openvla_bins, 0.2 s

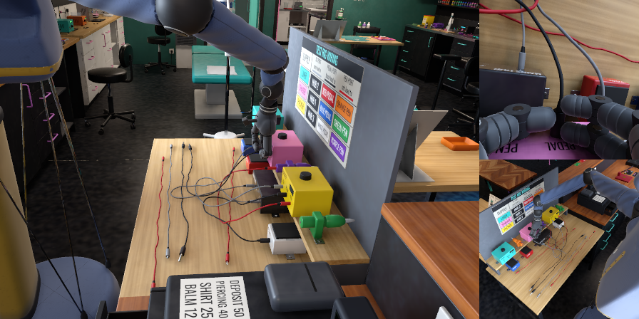R 78 -27 1379, -9 77 64, -20 -64 74, 4, tips 0 -15 159, 15 11 161, -15 12 161. Base. Camera 1501, 5 -90 -43

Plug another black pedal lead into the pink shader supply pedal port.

127 127 128 128 128 128 15 128 124 129 128 131 129 128 132 129 128 128 128
